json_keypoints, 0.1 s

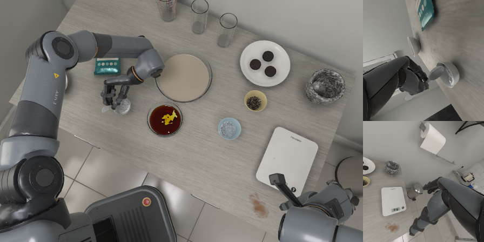R 619 4 405, 0 0 -100, 100 0 0, 96, tips 17 -13 122, 29 106 123, 6 107 125, -18 107 121. L 210 479 83, -59 -65 -47, 70 -70 10, 0, tips 17 -40 124, 24 -55 125, 6 -53 123, -14 -43 57. Camera 364 109 1053, 6 23 -97, 95 -32 -1
{"right": {"points": [619.1, 4.1, 525.4, 561.0, 4.0, 405.4, 677.0, 4.0, 405.3], "thumb": [16.8, -12.7, 121.9], "index": [29.1, 106.0, 123.5], "middle": [5.6, 107.0, 124.6], "ring": [-18.0, 106.8, 121.1]}, "left": {"points": [281.0, 557.8, 139.8, 217.1, 472.2, 84.3, 203.0, 486.3, 82.4], "thumb": [17.1, -39.7, 123.7], "index": [24.2, -55.3, 124.6], "middle": [5.6, -53.3, 123.4], "ring": [-13.5, -42.6, 56.9]}}

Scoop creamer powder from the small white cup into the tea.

{"right": {"points": [618.5, 3.4, 525.7, 560.4, 3.4, 405.7, 676.4, 3.4, 405.7]}, "left": {"points": [274.5, 562.1, 135.4, 210.4, 476.6, 79.9, 196.4, 490.7, 78.0], "thumb": [18.7, -51.8, 119.1], "index": [24.3, -49.4, 122.0], "middle": [5.6, -47.1, 120.2], "ring": [-13.4, -42.4, 57.3]}}
